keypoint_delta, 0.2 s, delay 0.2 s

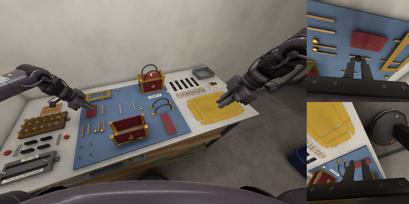R 302 374 303, -34 94 3, -9 0 -100, 17. L -370 507 383, 34 93 16, -40 -1 92, 15. Base. Head 0 50. Camera 589, 0 77 64, 100 0 0

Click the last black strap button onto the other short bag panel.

R500500499 L483513516495502489485503517 B500500500
